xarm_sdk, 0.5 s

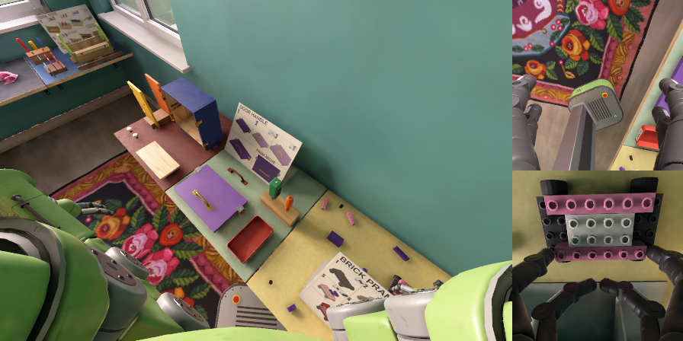R 158 -549 55, -1 1 -100, -63 -77 0, 97, tips 18 -53 146, 18 60 146, -18 9 140, -18 -9 141. L 268 550 328, 0 0 -100, 90 -44 0, 126, tips 18 74 147, 18 -74 147, -18 -74 147, -18 74 147. Base. Camera 102 6 955, 56 4 -82, 8 -100 0
right.set_servo_cartesian([158.3, -549.2, 55.3, 180.0, 0.6, -39.3])
right.set_gripper_position(656)
right.move_thumb(18.3, -53.3, 146.2)
right.move_index(18.4, 60.1, 146.3)
right.move_middle(-18.4, 9.2, 140.5)
right.move_ring(-18.4, -9.0, 140.8)
left.set_servo_cartesian([268.3, 550.3, 328.3, 180.0, 0.1, 63.9])
left.set_gripper_position(850)
left.move_thumb(18.4, 74.0, 146.6)
left.move_index(18.4, -74.1, 146.5)
left.move_middle(-18.4, -74.1, 146.5)
left.move_ring(-18.4, 74.1, 146.5)
base.move(0.0, 0.0, 0.0)

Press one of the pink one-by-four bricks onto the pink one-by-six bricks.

right.set_servo_cartesian([178.1, -537.9, 90.6, 179.8, 0.5, -45.1])
right.set_gripper_position(654)
right.move_thumb(18.3, -51.4, 146.5)
right.move_index(18.4, 60.7, 146.5)
right.move_middle(-18.4, 44.6, 146.4)
right.move_ring(-18.4, -44.9, 146.6)
left.set_servo_cartesian([268.6, 550.2, 328.2, 180.0, 0.1, 63.9])
base.move(-0.1, 0.0, 0.0)
